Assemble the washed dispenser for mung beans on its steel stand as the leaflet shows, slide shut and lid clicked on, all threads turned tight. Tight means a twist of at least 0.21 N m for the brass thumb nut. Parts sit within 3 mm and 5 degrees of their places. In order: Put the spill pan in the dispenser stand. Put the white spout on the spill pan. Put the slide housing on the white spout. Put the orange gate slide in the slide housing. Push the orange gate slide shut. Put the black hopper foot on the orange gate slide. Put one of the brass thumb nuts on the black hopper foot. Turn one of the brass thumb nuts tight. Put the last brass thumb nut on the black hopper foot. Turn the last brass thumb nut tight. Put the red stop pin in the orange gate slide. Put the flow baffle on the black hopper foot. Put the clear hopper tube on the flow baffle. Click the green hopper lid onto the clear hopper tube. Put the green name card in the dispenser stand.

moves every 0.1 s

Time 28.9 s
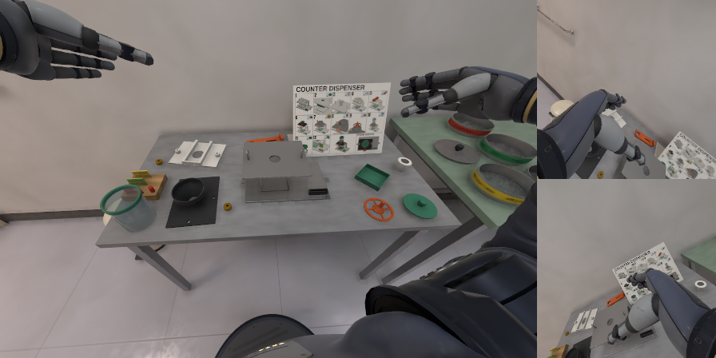C547 R563539335418543538541498591096t515488623i521606624m504606625r487607622l472604602e615595279 L444519329555545571580498439096t515512623i521394624m504394625r487393622l472396602e375542255 E479547

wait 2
Ri501500500r500489501l500498501
Ri502500500m501500500r500458494l502476507
Ri502500500m502500500r502437467l506446496
Rm502500500r503449447l507439468
Rr502476456l505461455
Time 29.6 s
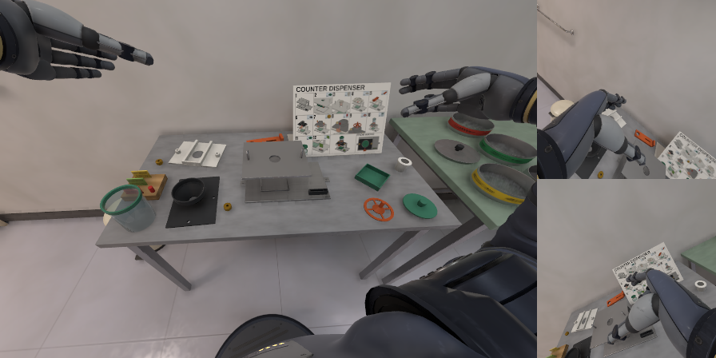C547 R563539335418543538541498591096t515488623i523605624m506606625r489543591l477550598e615595279 L444519329555544571580498439096t515512623i521394624m504394625r487393622l472396602e375542255 E479547

Rl501489465
Rr500500496l500501484
Rt500501500i501498501m500499500r500501496
R502505503499501498500t500509501i501488501m500491500r500501496l501500497
R506512508498502495500t500511501i500486501m500488500
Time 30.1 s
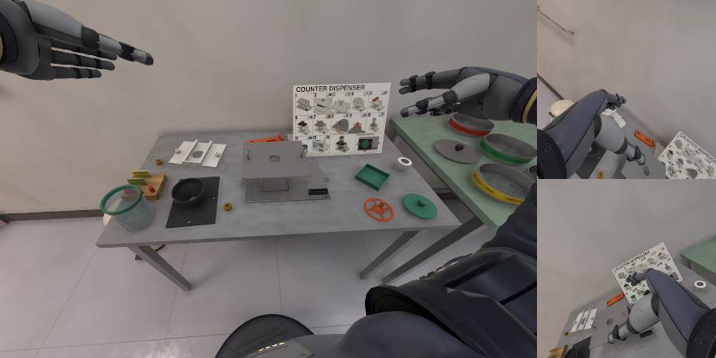C547 R563540336419544538542498591096t515490624i524601626m506604625r490540567l478539561e615595279 L444519329555544571580498439096t515512623i521394624m504394625r487393622l472396602e375542255 E479547

R510522514496503491500t500515501i500488500m500488500
R513531519495505488500t500512500i500490499m500488500l500500499
R515536522495506486500t500513500i500489500m500488500
R515539522494506485500t500514500i500488500m500488500
R515540522494507484500t500513500i500487500m500488500
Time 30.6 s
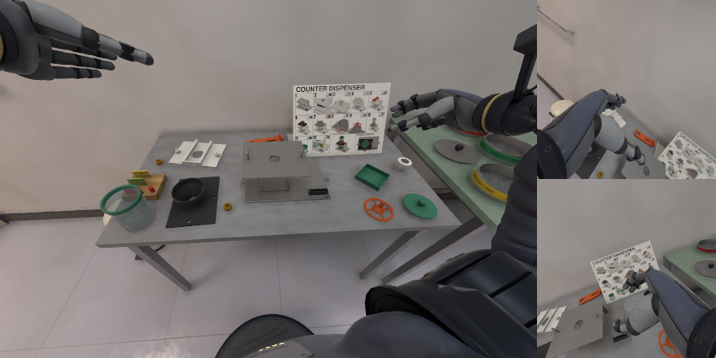C547 R571557346435564540549496587056t515511624i524581625m506584625r490540566l479539560e615598274 L444519329555545571580498439096t515512623i521394624m504394625r487393622l472396602e375542255 E479547

R514540522495507484500t500510500i500488500m500488500
R514541521495507484500t500509500i500488500m500488500
R513542520495508484500t500509500i500490500m500488500e507496487
R512543519496508484500t500510500i500495500m500495500
R512543518496508484500t500503500i500497500m500495500
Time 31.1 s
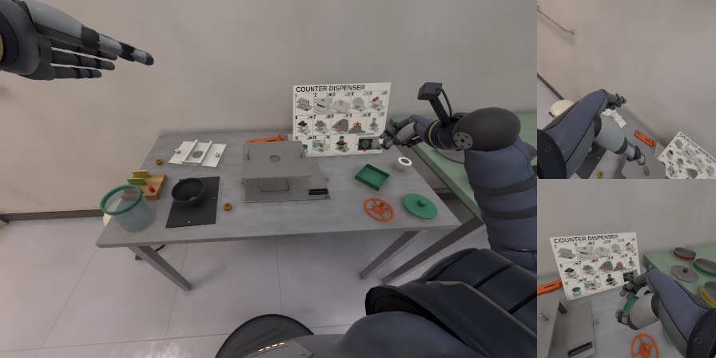C547 R579581358463584539558488581023t515527625i524564625m506566626r490540566l479539560e618597267 L444519329555545571580498439096t515512623i521394624m504394625r487393622l472396602e375542255 E479547

R512543517496508485500t500504500m500497500
R512544516496508485500t500503499i500497499m500497499
R512545514495508484500t501512496i499493498m500494497r500500497l500500498e506488504
R511544513496508484500t500503499i500498499m500498499r500500499l501500500e506486509
R511544513496508485500t500507498i499497499m500496499r500501498l500500498e503488514
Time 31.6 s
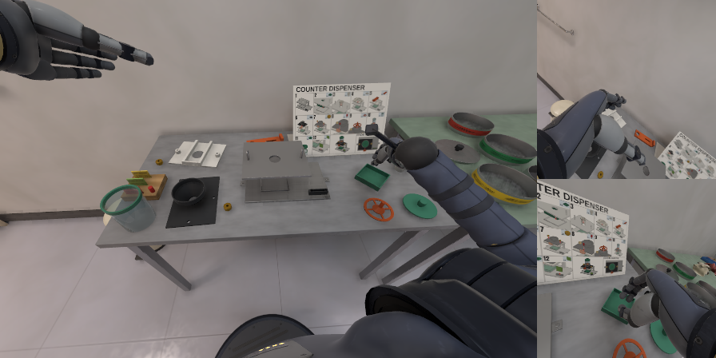C547 R587606366495594535564476573008t516536622i523559624m506560623r490540564l479539558e620592269 L444519329555544571580498439096t515512623i521394624m504394625r487393622l472396602e375542255 E479547

R511544512496508485500t501509498i499496499m500495499r500500497l501500497e499492518
R510541510496507486500t501509497i499496499m500496498e496498518
R508536508497506488500t499492503i501505502m500504502r500500502l500500502e492506516
R505528506498505491500l500500502e490511512
R503521504499504493500e490512508
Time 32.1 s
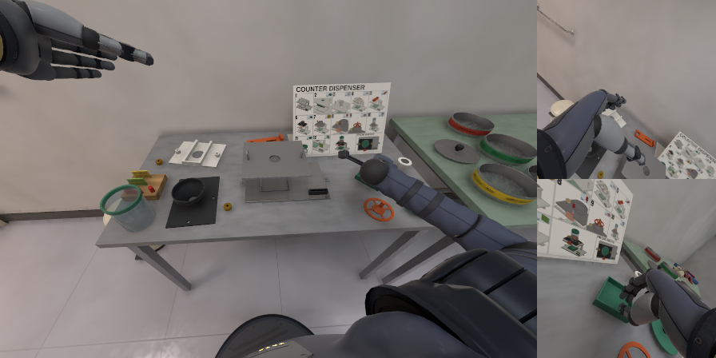C547 R593626371521594528565465567006t516538623i523559625m506559624r490540564l479539557e617592277 L444520329555545571580498439096t515512623i521394624m504394625r487393622l472396602e375542255 E479547

R501513502499502496500r500500502l500500502e493508505
R500505500r500500501
R500501499500500500500
hold
hold
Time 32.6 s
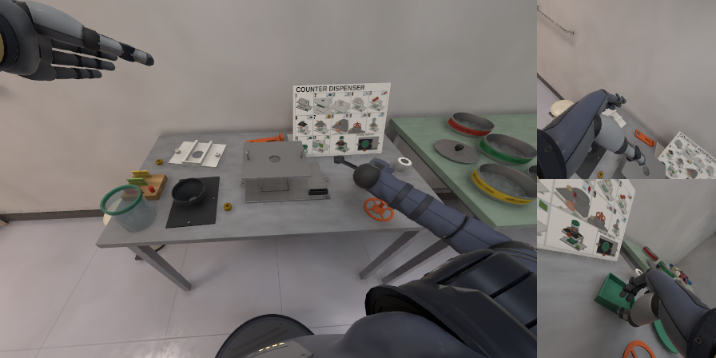C547 R594631371526593527565462566016t515531625i524563626m506562625r490540566l478539560e616594278 L444520329555544571580498439096t515512623i521394624m504394625r487393622l472396602e375542255 E479547

R500501500
R500503501
R500505501
R501505501500501500500
R501505500
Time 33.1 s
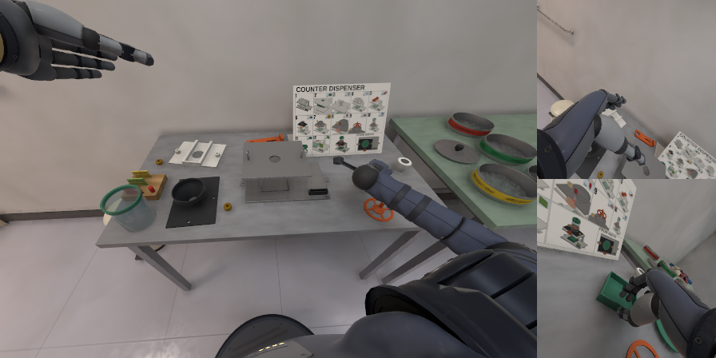C547 R594633372526593527566463565016t515531625i524563626m506562625r490540566l478539560e615596278 L444520329555545571580498439096t515512623i521394624m504394625r487393622l472396602e375542255 E479547

R501506500
R501506500
R501505501
R500505501
R500506501
